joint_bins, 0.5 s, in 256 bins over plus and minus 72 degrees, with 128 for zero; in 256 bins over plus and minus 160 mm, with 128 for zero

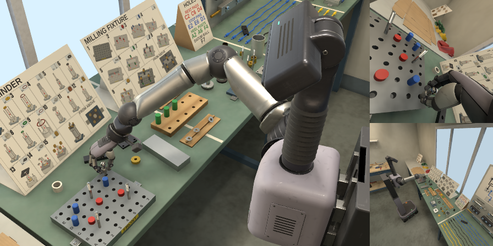R joints 114 36 43 89 -69 -23 3, 588 -99 894, 1 0 -100, 80 60 1, 12, tips 12 26 105, 19 51 106, 5 50 106, -8 34 55. Torso joints 754. Base. Camera 54 645 1819, 26 -72 -65, -94 -34 -1

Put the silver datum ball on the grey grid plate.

127 128 128 128 128 129 128 29 128 128 128 128 128 128 128 128 128 128 128 128 128 128 128 128
